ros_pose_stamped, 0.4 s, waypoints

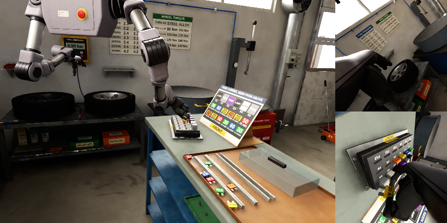R 135 -532 124, -3 -85 -53, 92 19 -35, 14, tips 15 26 108, 22 65 110, 5 45 63, -12 43 55, -28 40 50. L 408 288 310, 47 8 -88, -88 10 -46, 96, tips 15 12 123, 26 -105 124, 5 -106 125, -16 -106 122, -40 -102 103. Base. Camera -1001 -590 508, 94 15 -29, 18 -98 5
right_pose: {position: {x: 0.1349, y: -0.5323, z: 0.1241}, orientation: {x: 0.485, y: 0.729, z: -0.410, w: 0.255}}
right_gripper: {position: 0.0137}
right_thumb: {thumb_x: 0.0155, thumb_y: 0.0263, thumb_z: 0.1084}
right_index: {index_x: 0.0225, index_y: 0.0646, index_z: 0.1098}
right_middle: {middle_x: 0.0050, middle_y: 0.0454, middle_z: 0.0626}
right_ring: {ring_x: -0.0118, ring_y: 0.0428, ring_z: 0.0554}
right_little: {little_x: -0.0278, little_y: 0.0402, little_z: 0.0503}
left_pose: {position: {x: 0.4077, y: 0.2880, z: 0.3098}, orientation: {x: -0.657, y: 0.712, z: -0.135, w: 0.207}}
left_gripper: {position: 0.0960}
left_thumb: {thumb_x: 0.0150, thumb_y: 0.0120, thumb_z: 0.1231}
left_index: {index_x: 0.0259, index_y: -0.1054, index_z: 0.1244}
left_middle: {middle_x: 0.0050, middle_y: -0.1062, middle_z: 0.1253}
left_ring: {ring_x: -0.0161, ring_y: -0.1063, ring_z: 0.1217}
left_little: {little_x: -0.0397, little_y: -0.1020, little_z: 0.1032}
base: {forward: 0.0000, left: 0.0000, turn_left: 0.000}

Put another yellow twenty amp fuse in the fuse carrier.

right_pose: {position: {x: 0.1651, y: -0.5229, z: 0.1263}, orientation: {x: 0.544, y: 0.664, z: -0.363, w: 0.363}}
right_gripper: {position: 0.0000}
right_thumb: {thumb_x: 0.0174, thumb_y: 0.0354, thumb_z: 0.1054}
right_index: {index_x: 0.0215, index_y: 0.0546, index_z: 0.1048}
right_middle: {middle_x: 0.0050, middle_y: 0.0454, middle_z: 0.0616}
right_ring: {ring_x: -0.0118, ring_y: 0.0437, ring_z: 0.0553}
right_little: {little_x: -0.0277, little_y: 0.0402, little_z: 0.0503}
left_pose: {position: {x: 0.4079, y: 0.2880, z: 0.3099}, orientation: {x: -0.657, y: 0.712, z: -0.135, w: 0.207}}
base: {forward: -0.0001, left: -0.0002, turn_left: 0.000}
